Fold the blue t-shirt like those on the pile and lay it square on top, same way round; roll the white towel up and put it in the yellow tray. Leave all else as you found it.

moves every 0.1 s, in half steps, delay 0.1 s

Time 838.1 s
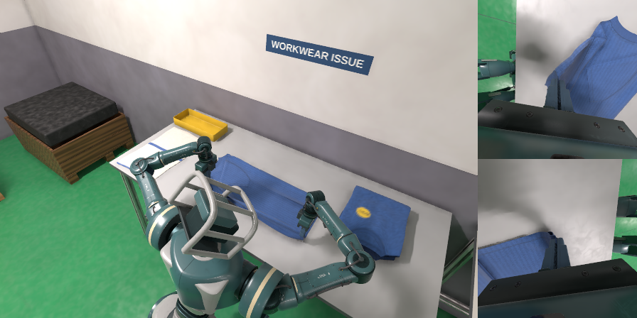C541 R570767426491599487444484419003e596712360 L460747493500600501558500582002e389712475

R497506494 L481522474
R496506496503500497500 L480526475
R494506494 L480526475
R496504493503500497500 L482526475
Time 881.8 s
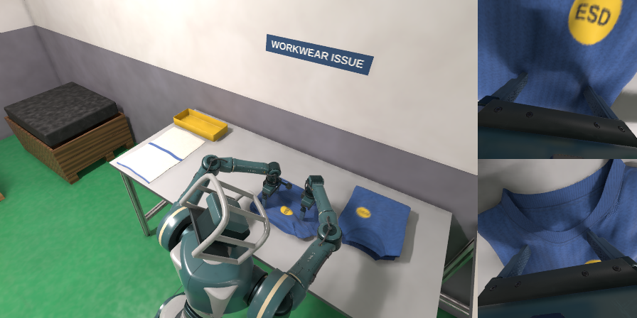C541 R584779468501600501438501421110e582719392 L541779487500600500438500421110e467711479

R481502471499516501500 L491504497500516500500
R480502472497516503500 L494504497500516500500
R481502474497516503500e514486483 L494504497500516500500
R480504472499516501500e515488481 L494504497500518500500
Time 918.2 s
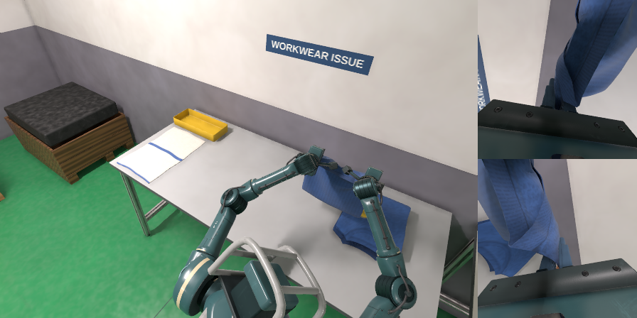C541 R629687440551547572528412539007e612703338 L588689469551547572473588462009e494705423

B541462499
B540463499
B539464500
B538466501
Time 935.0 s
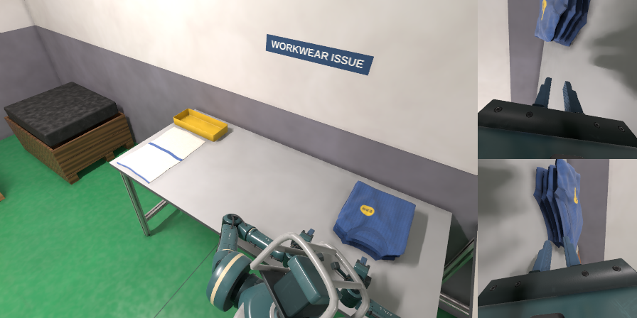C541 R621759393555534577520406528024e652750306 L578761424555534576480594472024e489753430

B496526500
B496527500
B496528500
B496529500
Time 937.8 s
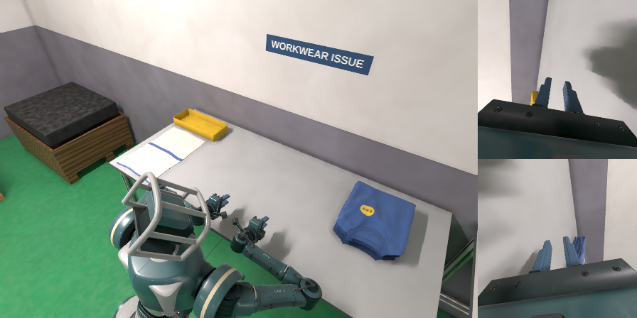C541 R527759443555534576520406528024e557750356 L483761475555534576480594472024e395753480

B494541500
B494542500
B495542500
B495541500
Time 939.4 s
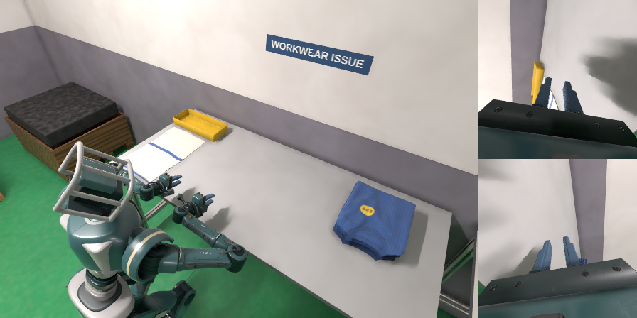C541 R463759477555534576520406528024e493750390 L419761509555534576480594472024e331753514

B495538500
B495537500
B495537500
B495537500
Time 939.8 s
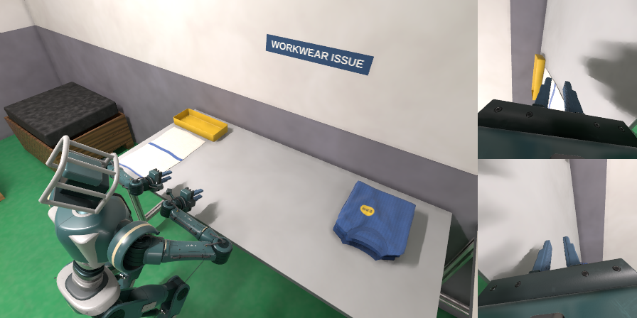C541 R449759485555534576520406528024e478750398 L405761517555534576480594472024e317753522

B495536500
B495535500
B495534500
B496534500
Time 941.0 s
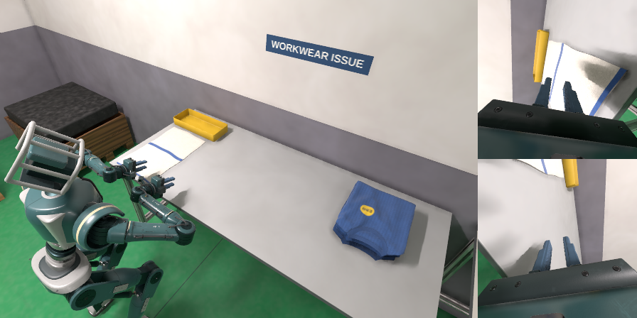C541 R410759506555534576520406528024e439750419 L366761538556534576480594472024e278753544

B496527500
B496525500
B497524500
B497524500
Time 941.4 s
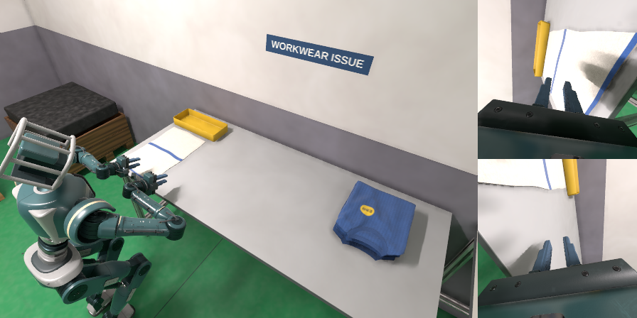C541 R399759512555534576520406528024e429750424 L355761543556534576480594472024e267753549

B497523500
B497522500
B497521500
B497520500
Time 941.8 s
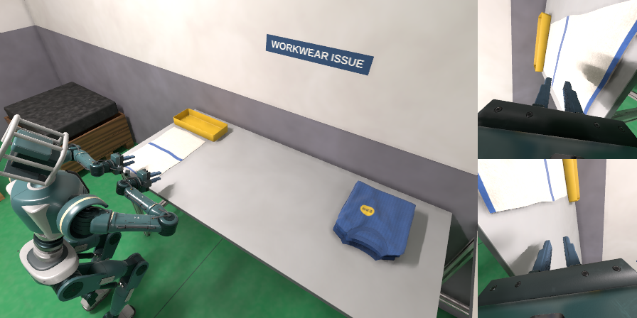C541 R390759517555534576520406528024e420750429 L347761548556534576480594472024e258753554

B498518500
B498517500
B498516500
B498516500
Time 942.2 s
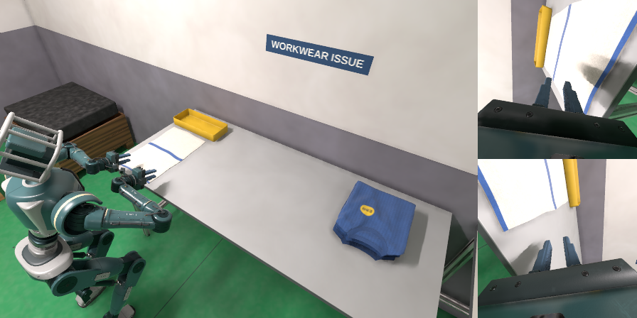C541 R383759521555534576520406528024e412750433 L339761552556534576480594472024e251753558

B498514500
B498513500
B498512500
B499511499
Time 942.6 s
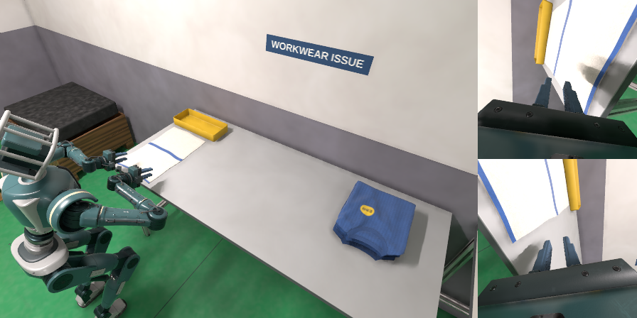C541 R377759524555534576520406528024e407750436 L334761555556534576480594472024e245753561

B499510499
B499508500
B499507501
B499506500
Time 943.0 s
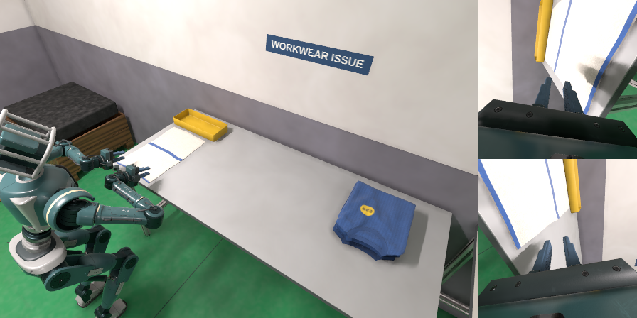C541 R374759526555534576520406528024e403750438 L330761557556534576480594472024e242753563

B499505500
B499504500
hold
hold
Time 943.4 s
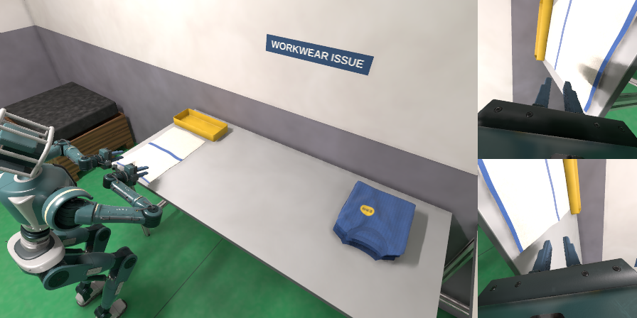C541 R371759527555534576520406528024e401750439 L328761558556534576480594472024e239753564

hold
B501500500
B510500501
B525500502
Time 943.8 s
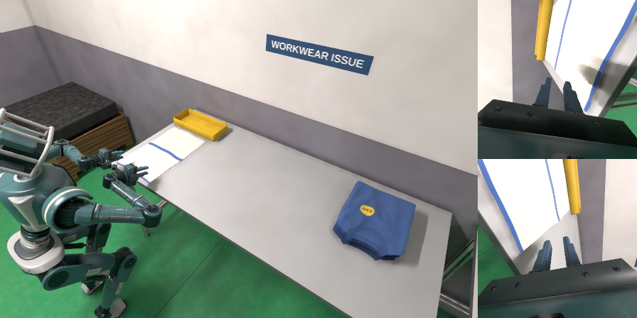C541 R372759527555534576520406528024e402750441 L328760558556534576480594472024e240753565

B540500502
B550500503
B553500503
B551500503
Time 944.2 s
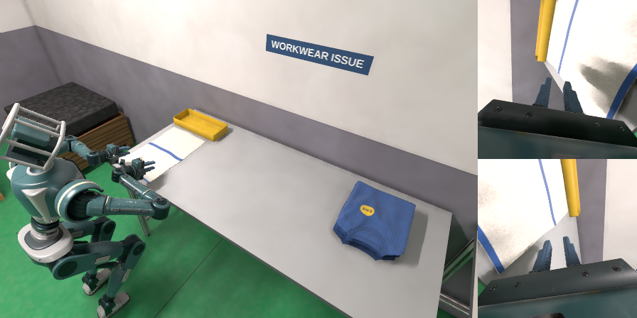C541 R380759540555534576520406528024e410750453 L336761571555534576480594472024e248753576

B543499503
B530499502
B513500501
hold
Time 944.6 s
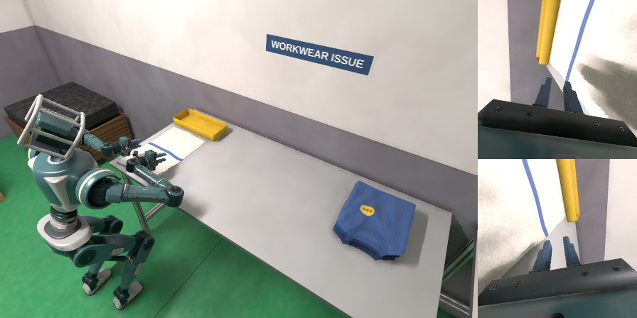C541 R391759556554534577520406528024e421750469 L347761587554534577480594472024e258753591

hold
hold
hold
hold
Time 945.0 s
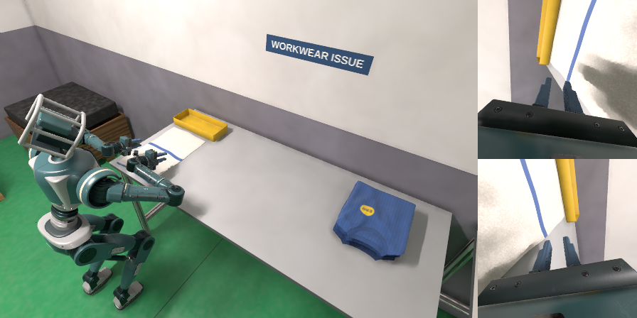C541 R391759556554534577519406528024e421750469 L346761587554534577480594472024e258753592

R482502496489500509505 L497502486489500509505
R462506491476500516510 L492504470476500516510
R455506490472500520500 L489502465471500519500
R456506488472502520505 L489502465472500520506
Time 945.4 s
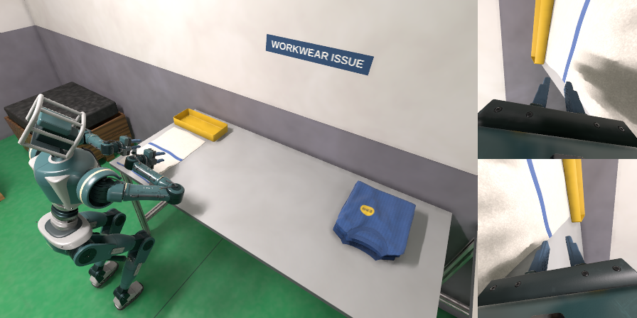C541 R385760555551547572527412538034e419750477 L345761583551547572473588462034e262753592

R456506488471502519500 L489502465472500520500
R454506487471500519505e484486551 L489504465472500520505e533486501
R454504487472500520500e488472547 L489504465472500520500e531476505
R457504487472500520500e490470543 L489502465471500519500e526462508
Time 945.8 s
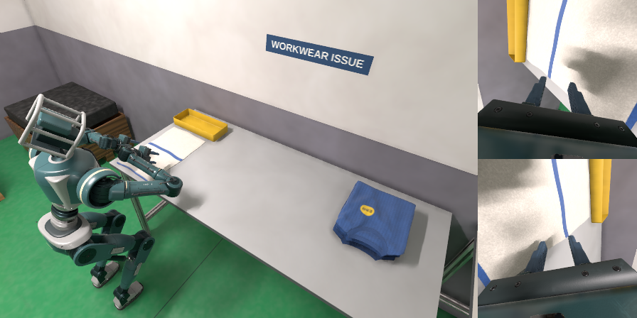C541 R377761553544566561538425554044e416749485 L343762576544566561462575447044e268752591

R466512481472500520500e495476526 L487510468471500519500e514466508
R477518475474500519500e502478510 L482518472472500520500e506480503
R480522472474500519500e506480500 L480522472472500520500e502488504
R480522472474500519500e507480498 L480522472474500519500e499484504
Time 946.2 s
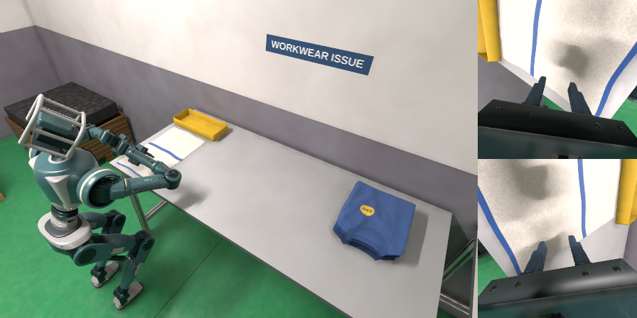C541 R369764548532583546548444568044e415744491 L340764569533583546452556433044e271746593

R480520472472500520500e506480497 L480522472474500519500e497480506
R481518471472502520500e507480496 L480520472474500519500e494482506
R481520471474500519500e507482496 L480520472472500518500e494484503
R480520472474500519500e507484496 L481520471472500518500e493484504
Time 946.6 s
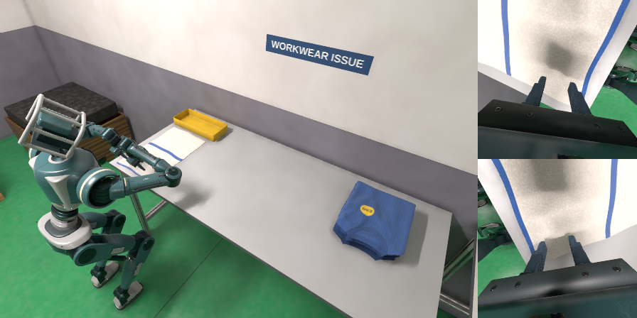C541 R365768542519594527555467577044e417739491 L335768563520594528445534424044e271742594

R480518472474500519500e506484494 L481520471472500520500e494482506
R481516474475500518500e506484494 L481516474474500519500e496484504
R488510483485500513500e504490496 L488510483485498510500e494492503
L496504496494500503500
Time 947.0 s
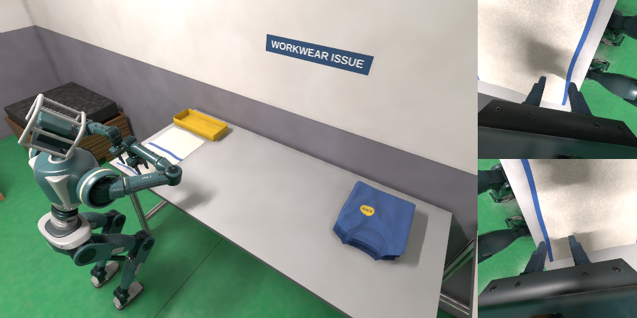C541 R360772536506599508558490581044e418736490 L331772557505600508442510419044e269738595

hold
L501500501500500500500
hold
hold
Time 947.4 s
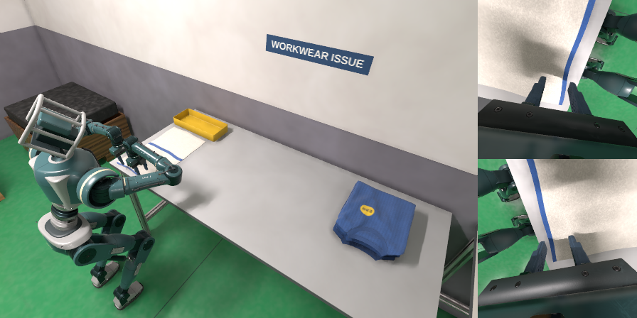C541 R360773535504600506558493581044e418735489 L331773556504600505442507419044e269738595

hold
R499502499 L499502499
hold
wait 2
R501510501 L500510500e496498502
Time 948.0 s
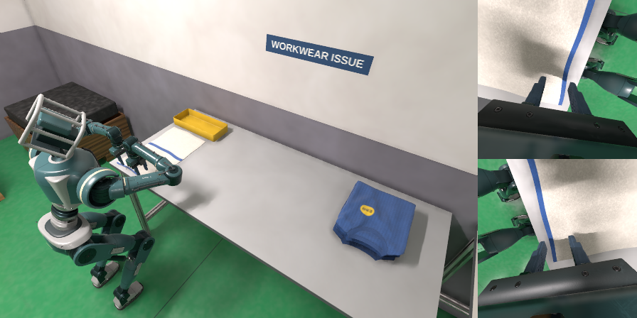C541 R360773535504600506558493581044e418735489 L331773556504600505442507419044e269738595

R501518501e503496497 L500522497e493496502
R503522503e504490496 L498526496e493496502
R503522503e503492497 L497524497e494496500
R501520501 L499520499
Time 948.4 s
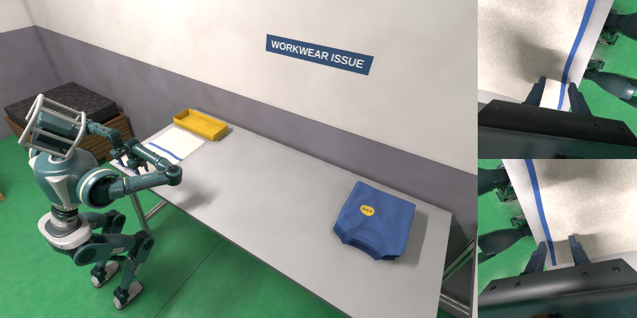C541 R360777536504600506558493581044e419735489 L330778555504600505442507419044e268738595

R501514501 L500516500
R500514500 L500514500
R500514500 L500514500
hold
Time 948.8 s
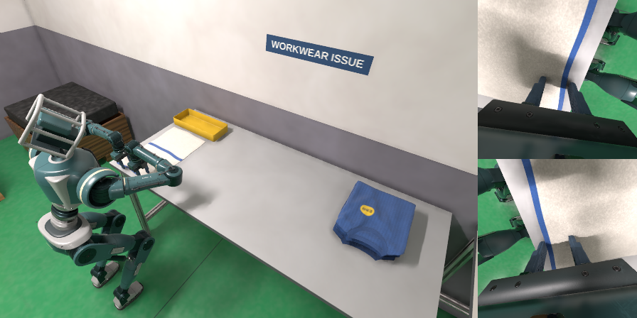C541 R360780536504600506558493581044e419735488 L330781555504600505442507419044e267739595

hold
R500506500499500499495 L500508503500500500495
R501506501499500499490 L500506503500500500490
L503506506
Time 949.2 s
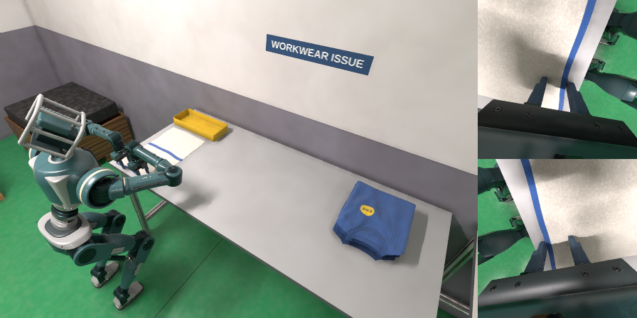C541 R360780536504600506558493581039e419736488 L330781555504600505442507419035e267739595

R503506503500500500494 L502506504500500500494
L502506504
R503506503500500500495 L500506503501500501495
hold
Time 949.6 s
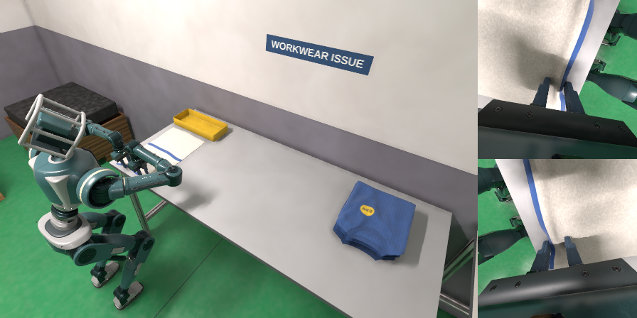C541 R360780536504600506558493581024e419736488 L331781556505600506442508419024e267739595

R504506501500500500495 L501506501499500501495
hold
R503506503500500500495 L500506500499500501495
L500508503
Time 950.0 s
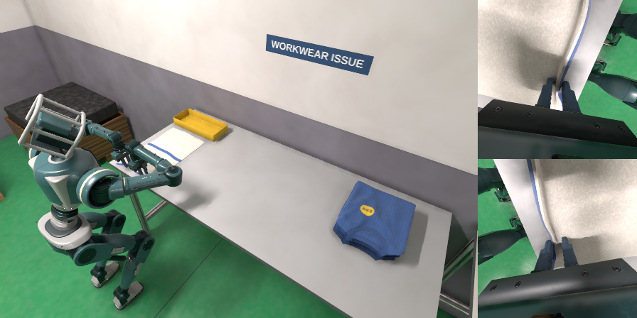C541 R361780537504600506558493582014e419736488 L331781556505600506442508419014e267739595

R501506501499500499495 L500508503499500501496
hold
R501506501500500500497 L500508500499500501496
R503506503
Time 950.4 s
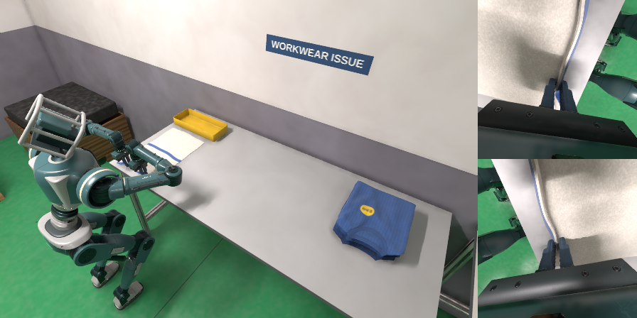C541 R361780537504600506557493582006e419736489 L331781557505600506443508418008e267739595

L499508501
R504508501 L500508503
hold
hold
L500508503
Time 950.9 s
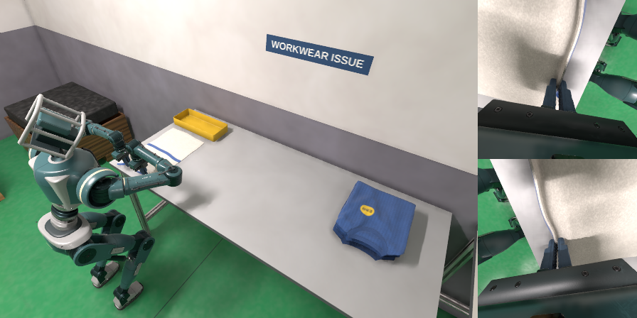C541 R361780538504600506557493582006e419736488 L332781557505600506442508419007e267739595

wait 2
R503494500494502503500 L499496501494500506500
R501482499489502506500 L500482500489500509500
R500474500489500509500 L499474499489500509500e504474504
R499470499489500509500 L499470499489500509500e502460507
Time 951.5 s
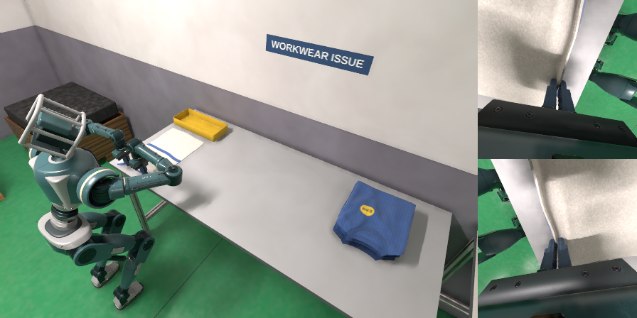C541 R361778538501600501558499581005e419734489 L332779557501600501442501418006e268736596

R501472501486500509500e500474506 L502474504487500510500e503468506
R504476507485500510500e500462508 L504476507485500510500
R506478508483500512500e499472507 L506476508483500512500e507482501
R507476507483500512500e499478507 L506476508483500512500e508472500
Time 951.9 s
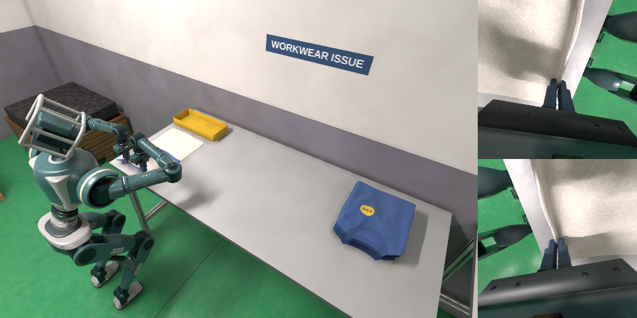C541 R362773538494600492558509581005e419730490 L332774558495600492442490419006e269732596

R506476508483500512500e499474507 L506478508483500512500e508474500
R507478510483500512500e496480510 L506480508483500512500e508476500
R509484511482500513500e495478514 L507484513483500512500e516476498
R510490515482500513500e492478514 L512490517482500513500e516484498
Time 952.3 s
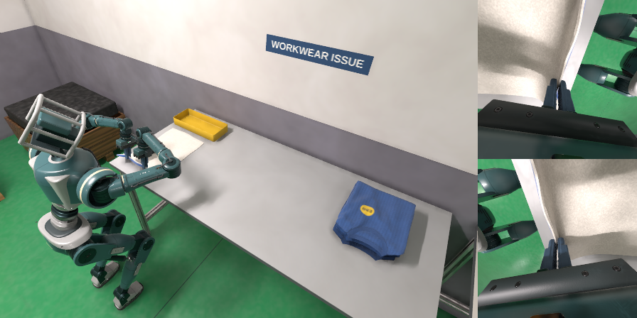C541 R364767540484596478556527578005e417723493 L334768560485596478444473421006e271725596

R512492517482500513500e489490517 L512494517482500513500e520486497
R512492517482500513500e488492519 L512492517482500513500e523486497
R512492517482500513500e486484520 L513492518482500513500e522490494
R513494518482500513500e484480523 L512494520482500513500e525490494
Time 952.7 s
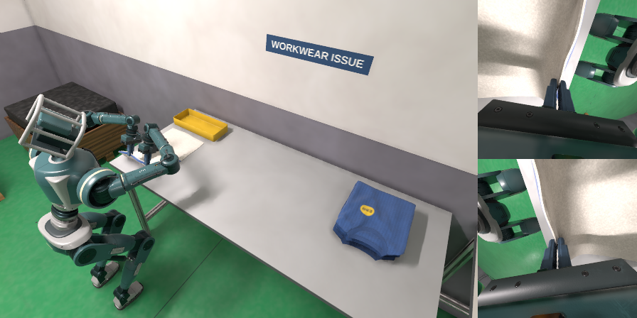C541 R366765544476591467553541574005e416721496 L336766563476591466447459426005e275723596

R513502518482500513500e482486524 L510502518483500512500e530488492
R513506518483500512500e481490526 L512508517483500512500e528488491
R513510518483500512500e479498527 L513510518485500510500e529492489
R513510518483500512500e478506529 L513512518486500512500e535502486
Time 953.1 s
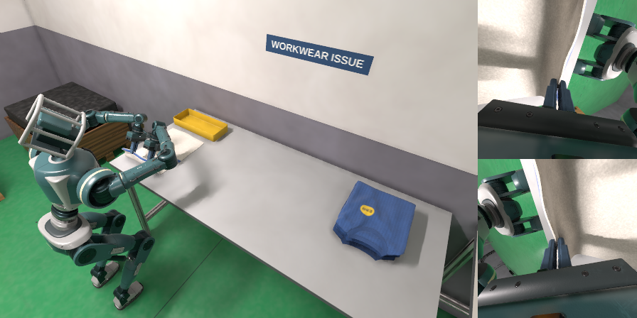C541 R369765548468583455548556568005e412718501 L339766567468583454452444432005e281720594

R513512518485500510500 L512512520485500513500e536504485
R513512518486500512500 L512512520485500510500e536502485
R510514515487500510500 L510514515487500507500
R507516510489500506500 L509518511490500507500
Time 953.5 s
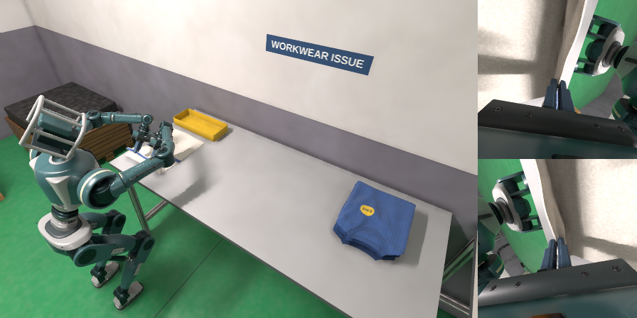C541 R372768552461574445543567560005e407722507 L341769571461574445457433440005e288721591

R506522508490500504500 L506522508493500507500
R507522510492500506500 L506520508493500507500e527512487
R506520508490500507500 L506522508490502507500e532502481
R504518510492500506500 L506518508492502506500e532494481
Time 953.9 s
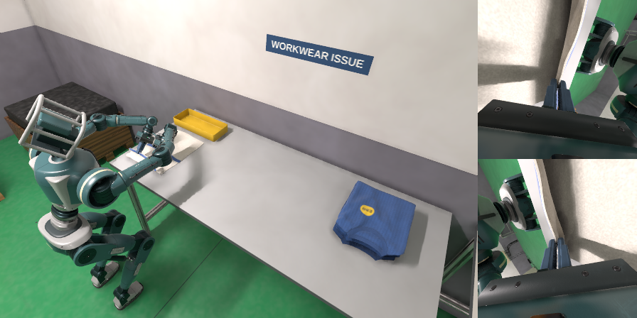C541 R373772554457568440539574555005e402724512 L343773573458568440461427444005e294724588

R504510507 L504510507e520492488
hold
hold
hold
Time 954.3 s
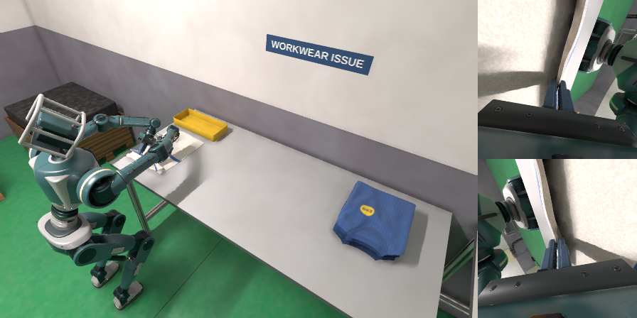C541 R374774555456564438537577552005e397722516 L344775575455564438462423448005e299723585

R502502504501500499500 L502502504501498499500
R504504507504500498500 L506504508503500497500
R506506508504500498500 L506504511504500498500
R507504510503500497506 L506504508504500498506
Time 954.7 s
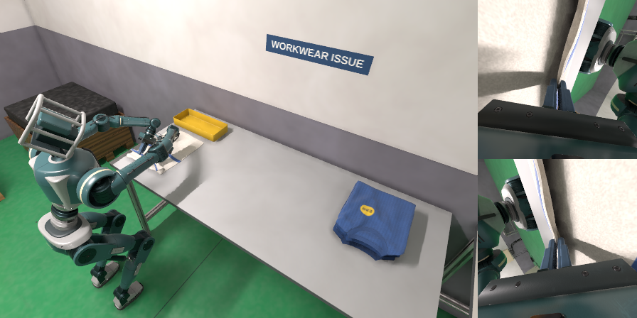C541 R374775556456566439538576553005e397722516 L345776576456566438462425447005e299723585

R504500507503500497500 L503502506503500497500
R503498503503500497511 L503498503503500497511
R503496503506500497500 L503494503504500498500
R503496503506500497506 L504494504506500497506
